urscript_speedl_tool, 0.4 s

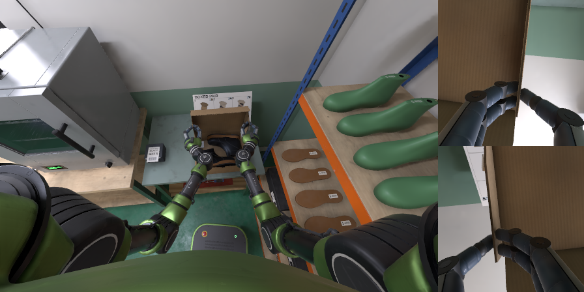R 150 713 580, -17 9 98, -99 0 -17, 0, tips 0 -28 144, 12 -13 139, -12 -14 138. L -136 711 555, 0 8 100, -100 0 0, 0, tips 0 19 143, 12 4 143, -12 5 142. Base. Camera 1817, 0 85 52, 100 0 0

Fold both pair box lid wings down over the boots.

speedl(in_tool([0.083, 0.006, -0.084, 0.00, 0.00, 0.00]), a=5) # right
rq_move(255) # right
set_thumb([0.000, -0.002, 0.000]) # right
set_index([0.000, -0.004, -0.006]) # right
set_middle([0.000, -0.003, -0.001]) # right
speedl(in_tool([0.080, -0.009, -0.084, 0.00, 0.00, 0.00]), a=5) # left
rq_move(255) # left
set_thumb([0.000, 0.000, 0.000]) # left
set_index([0.000, 0.000, 0.000]) # left
set_middle([0.000, 0.000, 0.000]) # left
set_base([0.000, 0.000, 0.000])
